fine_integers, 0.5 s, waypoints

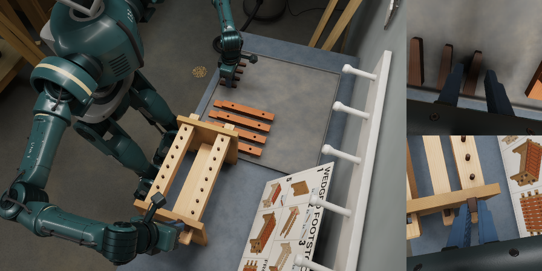R 468 -430 1053, 23 49 -84, 97 -2 25, 11. L 387 213 854, 0 0 -100, -1 -100 0, 30. Base. Camera 663 -594 1863, -24 46 -86, 93 37 -7
46765,-43022,105343,-19690,-20739,-7908,1079,38714,21314,85397,31385,-210,5,3003,0,0,0

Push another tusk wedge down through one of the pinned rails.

47557,-43038,104938,-19433,-19919,-5993,0,38801,21216,83839,31455,-65,64,3003,-3,-4,1
